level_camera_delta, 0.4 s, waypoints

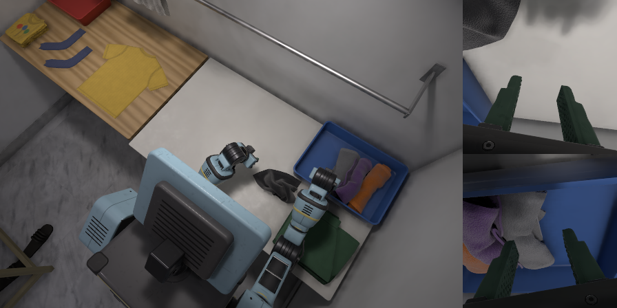R 356 1127 299, 31 91 26, -83 13 54, 49. L 46 1137 412, 39 88 28, -63 3 78, 40. Base. Camera 1267, -4 94 35, 100 5 0

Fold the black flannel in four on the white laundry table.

R430513493504496509495 L500523455495465507500 B500500500
